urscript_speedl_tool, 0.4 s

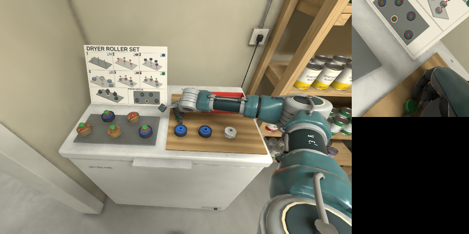R 6 543 512, 0 100 -1, -31 1 95, 19, tips 17 24 106, 17 71 108, 6 43 74, -10 40 65, -21 39 59. Base. Head -26 46. Camera 554, 0 72 69, 100 0 0

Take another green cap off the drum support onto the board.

speedl(in_tool([0.043, -0.005, -0.174, 0.00, 0.00, 0.00]), a=5)
rq_move(206)
set_thumb([0.000, 0.000, 0.000])
set_index([0.000, 0.000, 0.000])
set_middle([0.000, 0.000, 0.000])
set_ring([0.000, 0.000, 0.000])
set_little([0.000, 0.000, 0.000])
set_base([0.000, 0.000, 0.000])
set_head([0.00, 0.00])
